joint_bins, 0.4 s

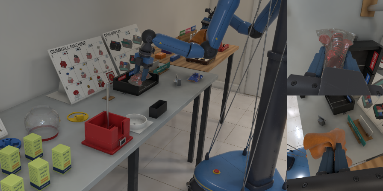R joints -7 24 87 54 -107 96, 528 15 1037, -18 76 -63, 95 30 10, 7. L joints 65 9 99 5 -98 47, 282 608 906, 15 11 -98, 92 35 18, 43. Torso joints 752. Base. Camera -1175 1435 1508, 79 -47 -39, -49 -87 4

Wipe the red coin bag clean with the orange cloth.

125 144 153 125 136 194 12 117 133 123 215 100 149 115 128 128 128 128
